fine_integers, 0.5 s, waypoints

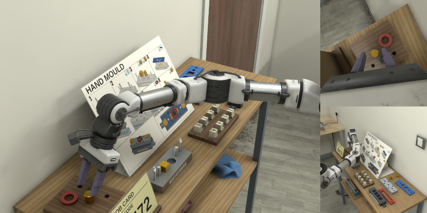R 679 610 76, 7 45 -89, 99 -17 0, 46. Camera 8 1189 894, 50 -67 -55, -81 -59 -1
67911,60993,7636,-21338,-18046,-5085,4642

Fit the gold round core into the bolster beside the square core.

67841,60997,4930,-21340,-18046,-5087,4642
